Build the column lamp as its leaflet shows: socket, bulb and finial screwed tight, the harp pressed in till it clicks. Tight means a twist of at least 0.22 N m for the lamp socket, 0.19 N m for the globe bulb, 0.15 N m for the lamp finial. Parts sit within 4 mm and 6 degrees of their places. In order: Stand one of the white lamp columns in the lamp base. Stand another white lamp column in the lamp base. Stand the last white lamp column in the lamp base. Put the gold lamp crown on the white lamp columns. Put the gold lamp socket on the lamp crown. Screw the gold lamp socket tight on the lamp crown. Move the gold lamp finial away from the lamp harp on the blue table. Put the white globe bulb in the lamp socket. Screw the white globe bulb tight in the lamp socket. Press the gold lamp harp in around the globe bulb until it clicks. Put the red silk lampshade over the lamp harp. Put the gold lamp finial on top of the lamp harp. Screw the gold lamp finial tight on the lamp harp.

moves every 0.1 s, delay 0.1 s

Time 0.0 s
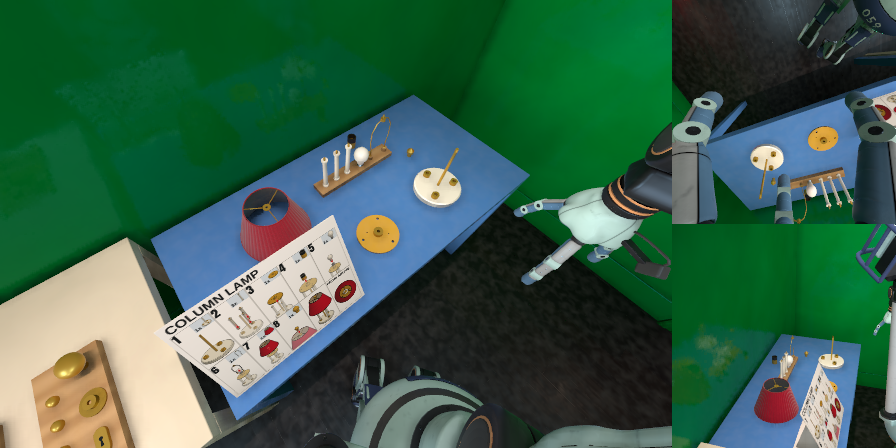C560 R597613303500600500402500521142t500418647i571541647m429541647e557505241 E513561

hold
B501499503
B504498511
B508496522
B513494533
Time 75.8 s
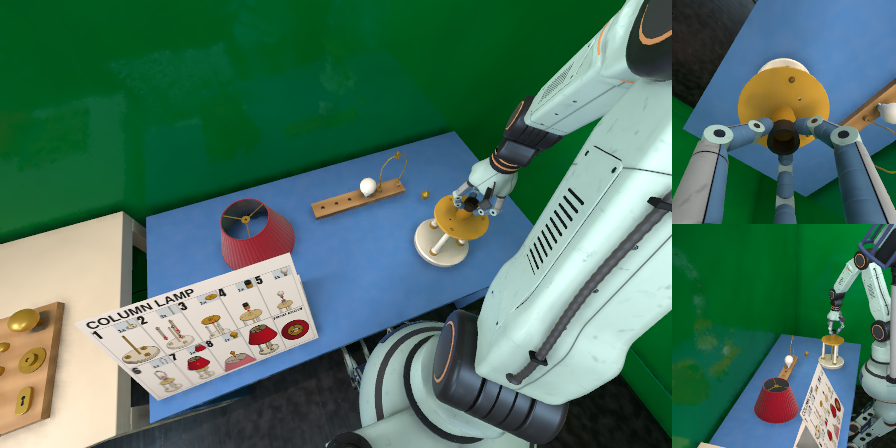C560 R582640344499600500465500594028t500477646i518511646m482513646e557513293 E482561

R501501499499552500500
R500501499500552500500
R500501498500552500500
R500501498499552500500
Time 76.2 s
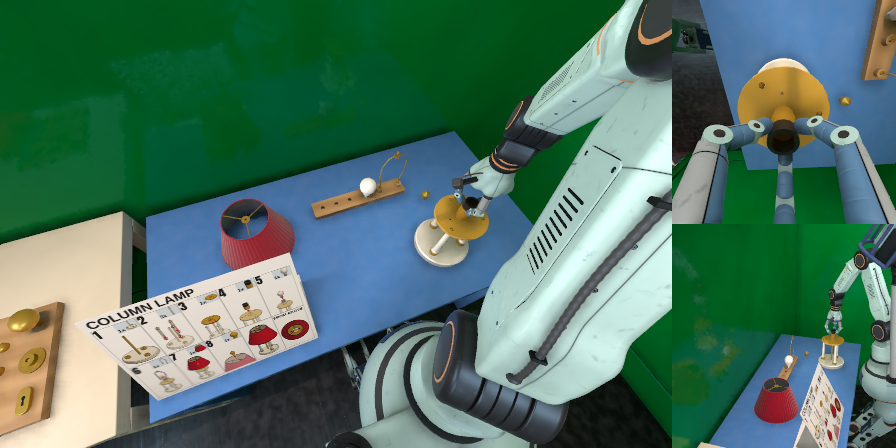C560 R582640345499600500541500591028t500477646i518511646m482513646e557513293 E482561

R500501498499551500500
R500501498500552500500i486492493m512486493
R500502498500552499500
R500501498499553500500
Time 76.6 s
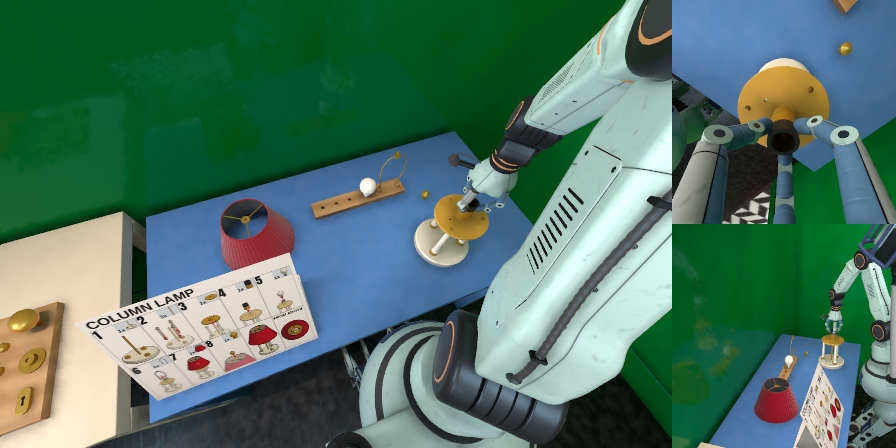C560 R582640345500600500593500536028t500477646i518510646m482512646e557513293 E482561

R499501498499551500500
R499502498500551500500
R499501498500552500500
R499501498499552500500
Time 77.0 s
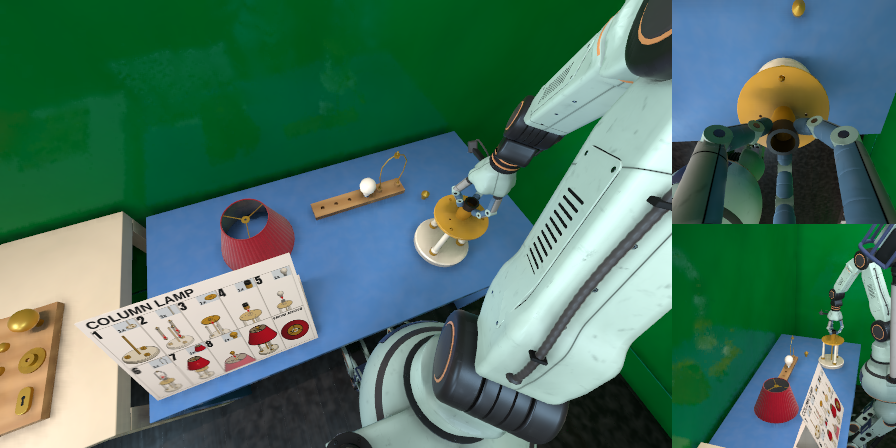C560 R582640345499600500592501461028t500477646i518510646m482512646e557513293 E482561

R499502499499552500500i486493493m511486492
R499501499500552500500
R499501499500552500500
R498501500499551500500
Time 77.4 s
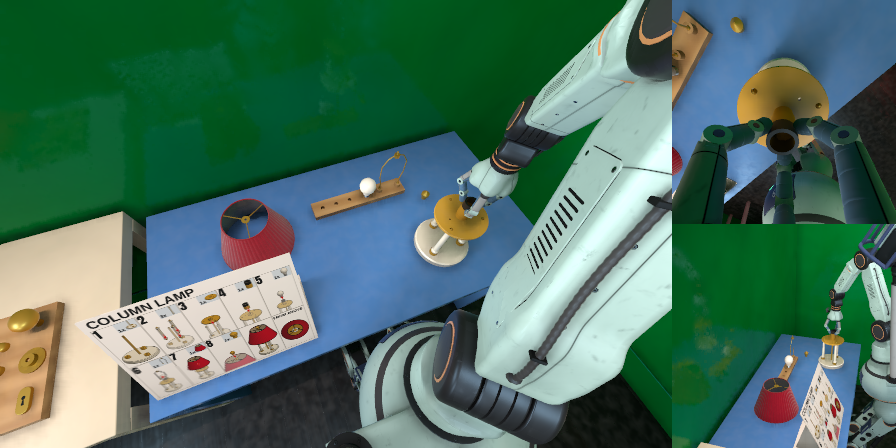C560 R583640344499600500538501408028t500476646i518510645m481511646e557513293 E482561

R498501500499552500500
R499501500499549499500
R499501500500530500500
R499501500500511500500
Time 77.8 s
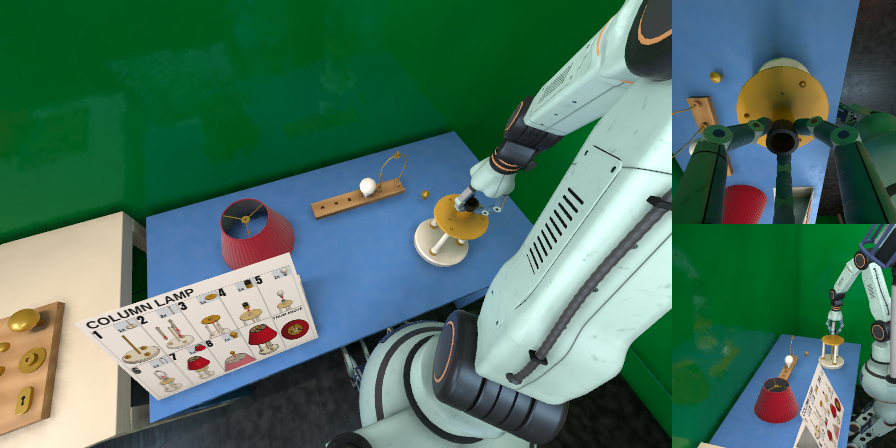C560 R582640344499600500475500403028t500477646i518510645m481511646e557513293 E482561

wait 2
Rt500509496i491495496m510491495
R499500501500499500500t500503499i497498499m503496499
Rt500499500i501501500m499500500
R500499500500495500500t500497500i502501500m497501500
R500499500500475500500t500497500i503502500m497501500
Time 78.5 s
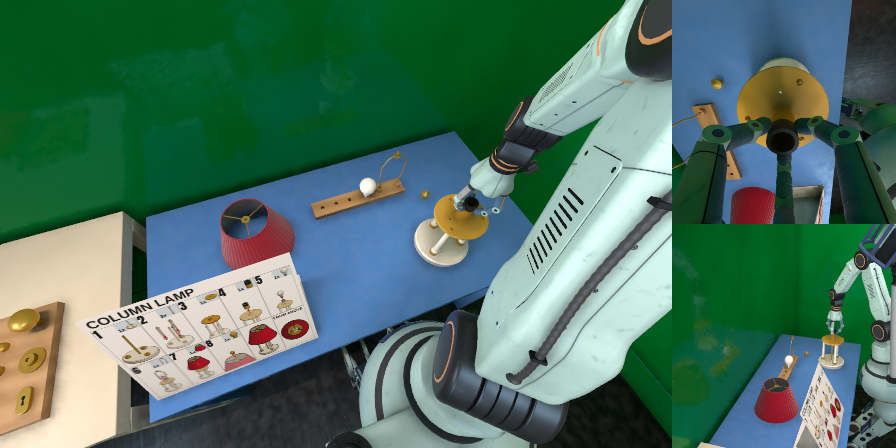C560 R582640344500600500474500403031t500475646i519511646m480512646e557513293 E482561

R500500500500454500500t500498500
R500500500500445500500
R500500500500444501500i501501500m499501500
R500500500500443501500i502501500m498501500
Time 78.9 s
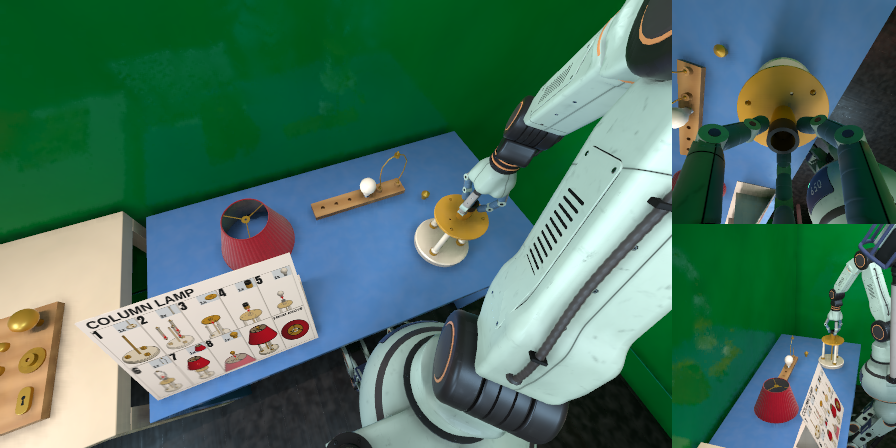C560 R582640344500600500540500408037t500472646i522513646m478513646e557513293 E482561

R500500500500443500500t500499500i503501500m498501500
R500500500500443500500
R500500500500443500500
R500500500500443500500
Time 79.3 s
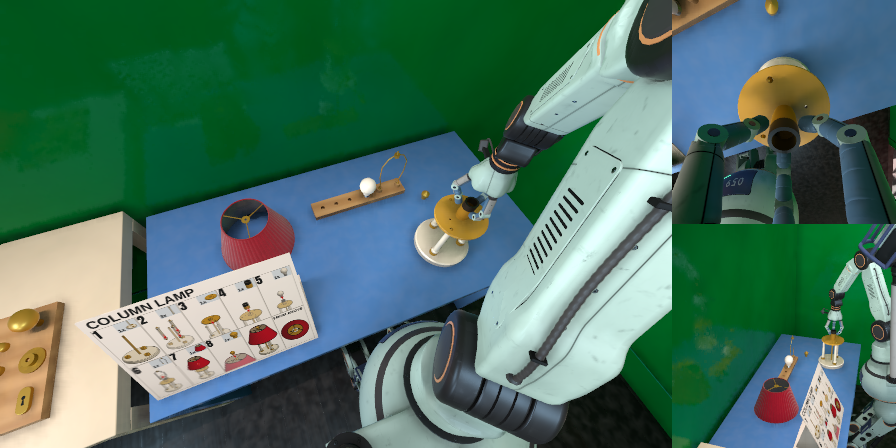C560 R582640344500600500595500469040t500472646i524514646m476514646e557513293 E482561

R500500500500443501500m499501500
R500500500500444501500
R500500500500444500500
R500500500500444500500
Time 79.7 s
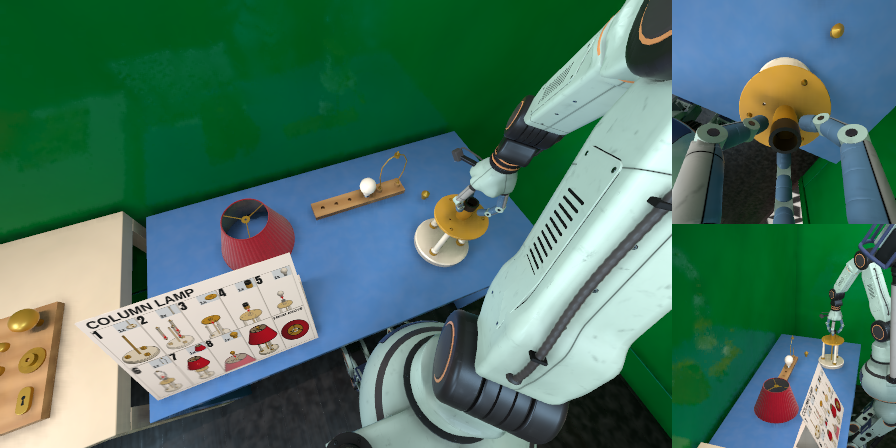C560 R582640344500600500586501552041t500471646i525514646m475515646e557513293 E482561

R500500500500443501500
R500500500500443501500
R500500500500443500500
R500500500500444500500
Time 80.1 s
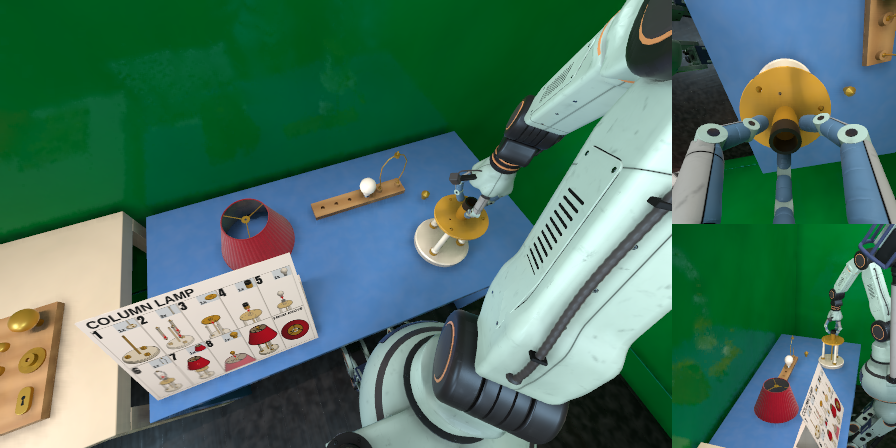C560 R582640344499600500517501599042t500471646i525514646m475515646e557513293 E482561

R500500500500444500500
R500500500500443500500
R500500500500443500500
R500500500500443501500
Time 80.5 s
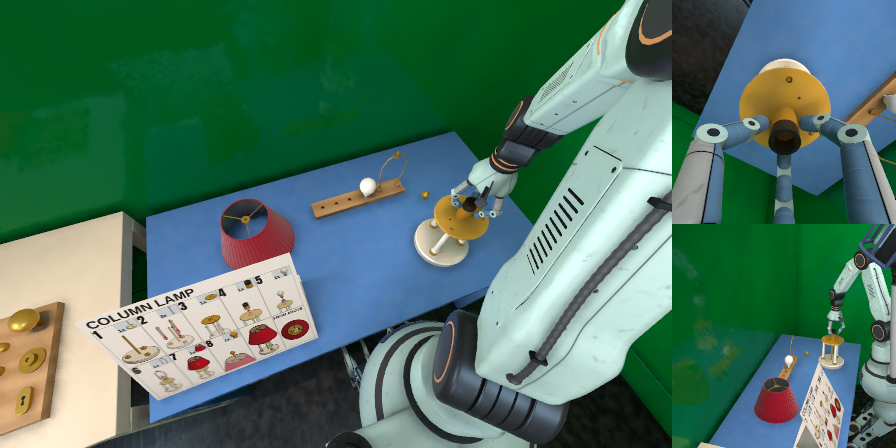C560 R582640344500600500437500578042t500471646i525514646m475515646e557513293 E482561

R500500500500447501500
R500500500500468500500
R500500500500488500500
hold
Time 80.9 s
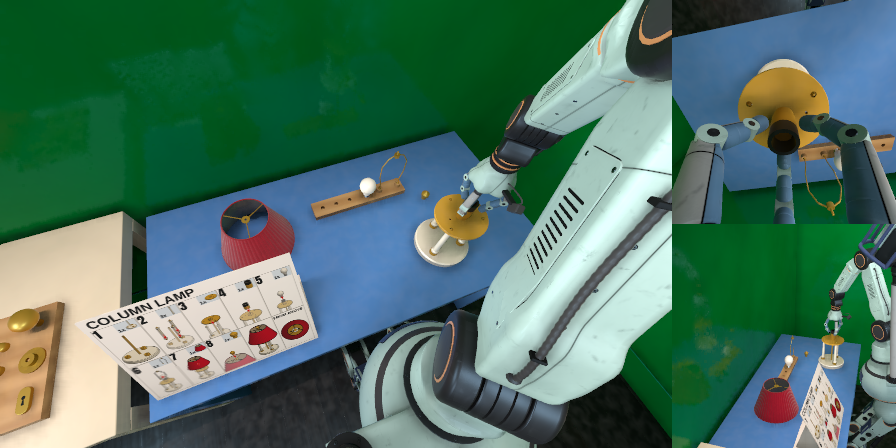C560 R582640344499600499404500528042t500471646i525514646m475515646e557513293 E482561

hold
Rt500504500i497499500m504497500
R500500501m508495500
Rt500504500m504498500
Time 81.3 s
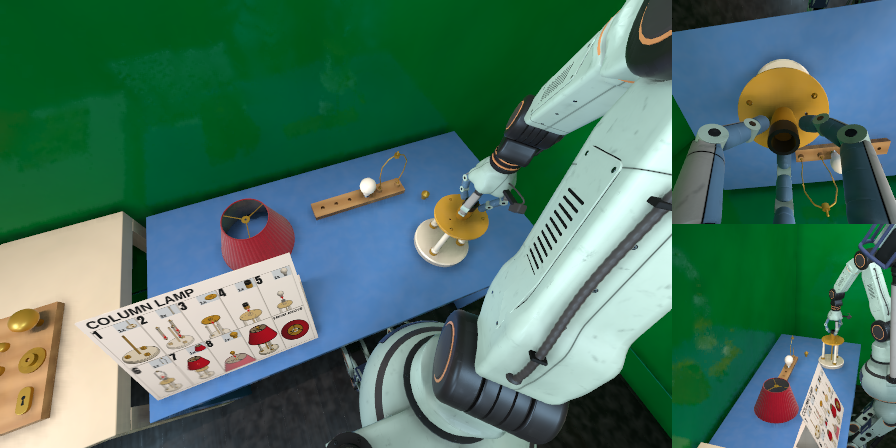C560 R582640344499600499404499528036t500474646i523513646m478513646e557513293 E482561

Rt500504500i497498500m504498500
R499500500500505500500t500504501i497498501m499501500
R499501500500522500500t500499500
R500501500500541499500t500503499i498499499m504498499
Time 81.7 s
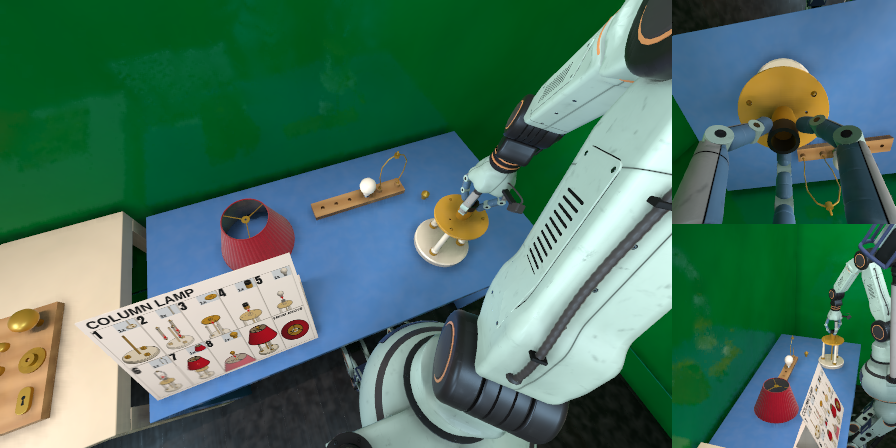C560 R582640345499600500409499541033t500476647i521512647m479513647e557513293 E482561

R500501500500550499500t500510496i491495495m512493495
R500501501500551500500t500516494i483491491m519488491
R500501500500551500500t500517493i481490490m520487489
R500501500500552500500m519487489
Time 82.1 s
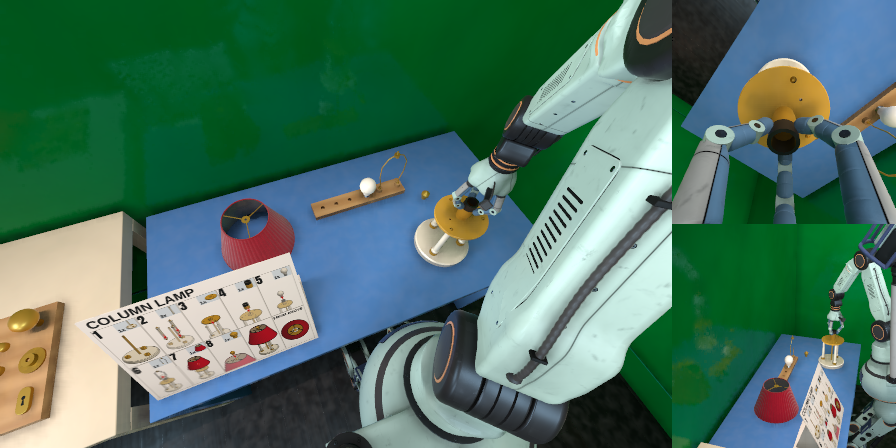C560 R582640345500600500462500592028t500478647i519510645m482513646e557513293 E482561

R499501500500551500500m518486489
R500501500500551500500i482491491
R500501500500552500500
R500501500500551500500
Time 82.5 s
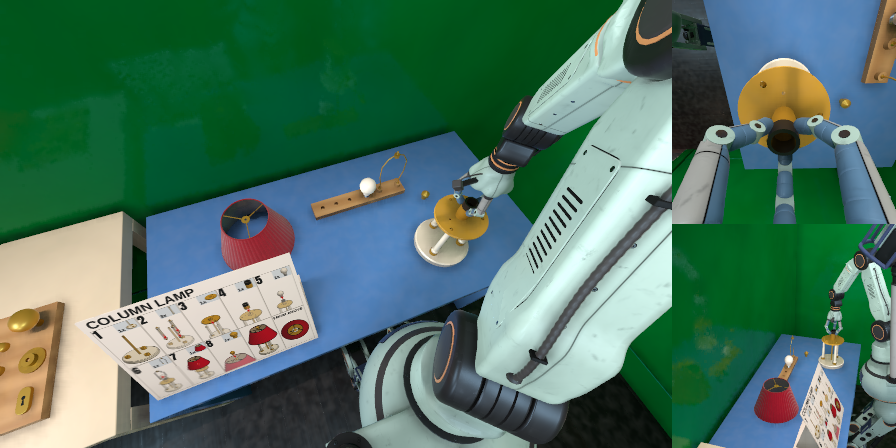C560 R582640345500600500537500593028t500478646i519510645m481512646e557513293 E482561

R500501500500551500500
R499501500500549500500
R499501500500538500500
R499501500500526500500
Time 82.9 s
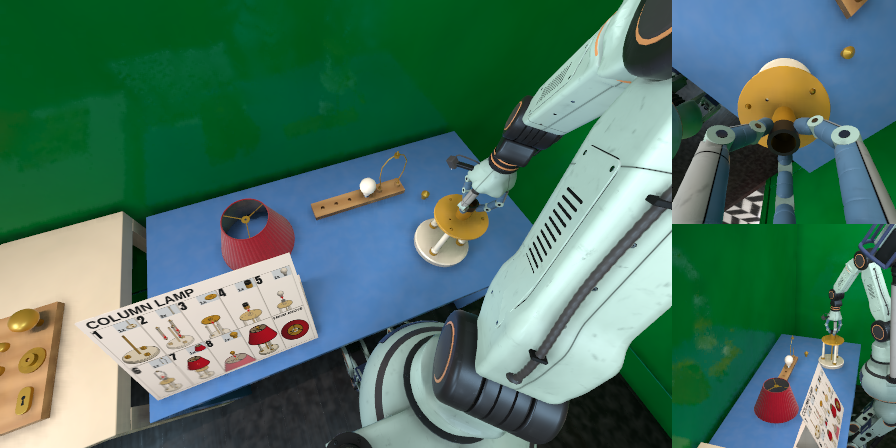C560 R582640345499600500587501549028t500478646i519511645m481513646e557513294 E482561

R500501500500520500500
R500501500500519500500i483491491m518484489
R499501500500519500500
R499501500500518500500
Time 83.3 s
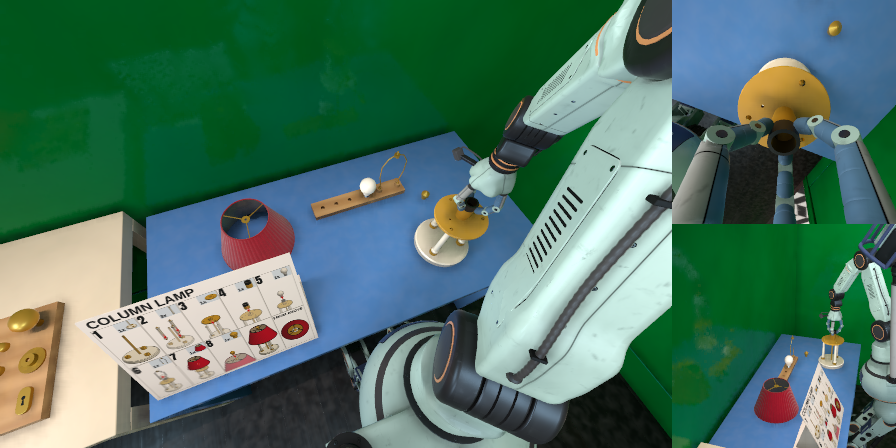C560 R582640345499600500598501521028t500478646i519510645m482513646e557513294 E482561

R499501500500518500500
R499501500500519500500i482493492
R499501500500519499500
R499501500500519499500i481493491m517482488
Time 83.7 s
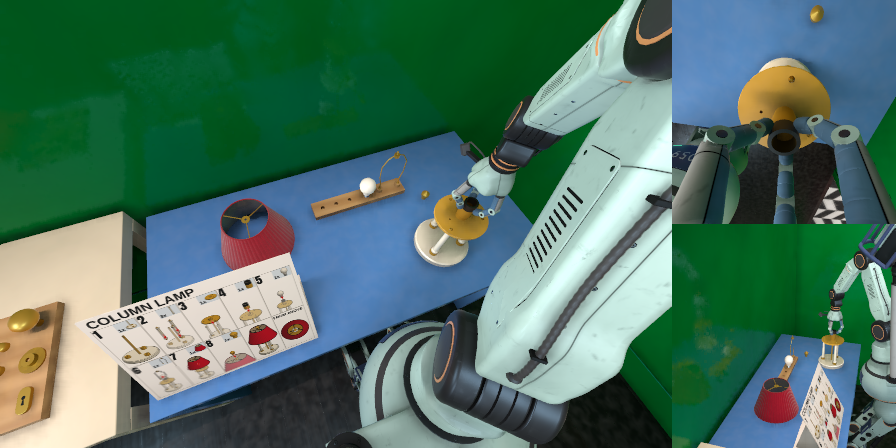C560 R582640345500600500600500494028t500478646i520510646m482514646e557513293 E482561

R499501500500519500500
R500501500500518500500
R500501501500514500500t500515493i480495491m515480489
R499501501500509500500
